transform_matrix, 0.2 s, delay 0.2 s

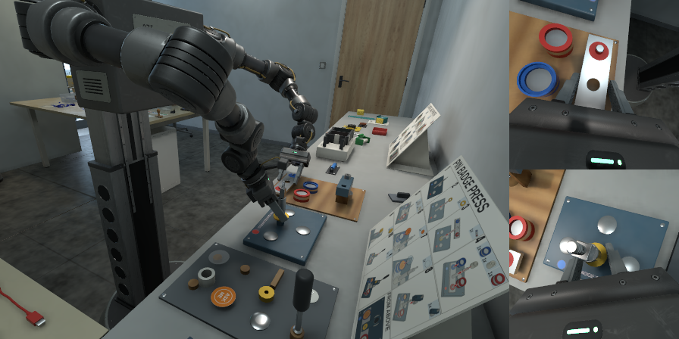R 510 -3 51, 50 29 -82, 50 -87 0, 42. L 430 269 26, -1 -68 -73, -100 1 1, 54. Base. Camera 724 -625 451, -40 83 -38, 89 45 3
right matrix: 0.712 0.497 0.496 0.510 0.405 -0.868 0.288 -0.003 0.574 -0.004 -0.819 0.051; gripper: 0.042
left matrix: -0.003 -1.000 -0.010 0.430 -0.730 0.009 -0.684 0.269 0.684 0.006 -0.730 0.026; gripper: 0.054
base: 0.000 0.000 0.000

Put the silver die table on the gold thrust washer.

right matrix: 0.711 0.497 0.498 0.509 0.406 -0.868 0.287 -0.003 0.574 -0.002 -0.819 0.029; gripper: 0.054
left matrix: -0.003 -1.000 -0.010 0.429 -0.730 0.009 -0.683 0.269 0.683 0.005 -0.730 0.026; gripper: 0.042
